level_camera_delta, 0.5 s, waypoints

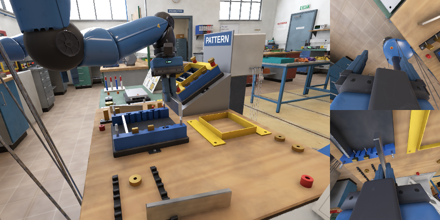R 11 154 544, 8 96 -25, 96 -1 28, 10. L -464 137 855, 0 100 0, 80 0 -61, 94. Base. Camera 313, -1 34 94, 100 4 0

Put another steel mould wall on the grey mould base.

R477547579501500501490 L500501500500500500500 B500500500
